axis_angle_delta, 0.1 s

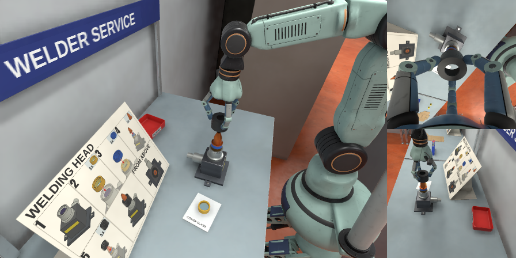R 349 53 244, 2 0 -100, -100 7 -2, 51, tips 0 -32 146, 30 16 146, -29 19 146. Base. Camera 281 631 667, 20 -75 -64, -95 -30 6

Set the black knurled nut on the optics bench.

position: 1.3 -4.1 0.1; rotation: 0.01 0.06 -1.00 8.5; gripper: 3.6; thumb: 0.0 1.8 -0.6; index: -2.7 -1.0 -1.1; middle: 2.4 -1.3 -1.0
base: 0.0 0.0 0.0
